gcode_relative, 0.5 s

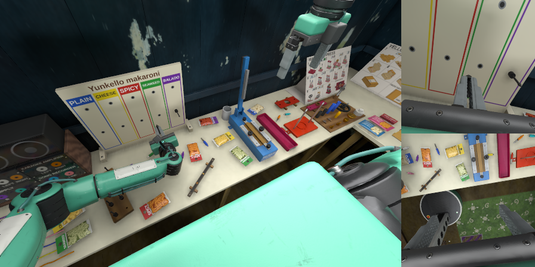R 394 -443 519, 0 0 -100, 1 -100 0, 110. L 665 -66 162, 99 -1 -10, 0 -100 8, 5. Base. Camera 136 -24 747, 57 -28 -78, -43 -90 1

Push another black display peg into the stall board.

T2 G91 G1 X25.6 Y-25.6 Z0.1 A3.5 B-4.9 C0.1 S0.2
